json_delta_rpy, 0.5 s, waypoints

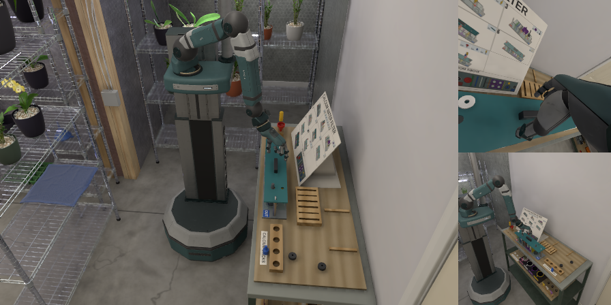R 330 430 167, 0 3 -100, 58 82 3, 51, tips 15 2 125, 16 92 125, 6 44 74. Base. Camera 1630 382 1236, -77 -10 -63, -10 99 -3

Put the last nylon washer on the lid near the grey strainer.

{"arm": {"position": {"x": -91.9, "y": 15.0, "z": -4.5}, "rotation": {"roll": 1.8, "pitch": 3.3, "yaw": 5.2}, "grip": 0.25, "thumb": {"thumb_x": 1.5, "thumb_y": 19.9, "thumb_z": -18.3}, "index": {"index_x": 1.1, "index_y": -17.6, "index_z": -17.2}, "middle": {"middle_x": 0.0, "middle_y": 0.0, "middle_z": 0.4}}, "base": {"forward": 0.1, "left": 0.0, "turn_left": 0.0}}
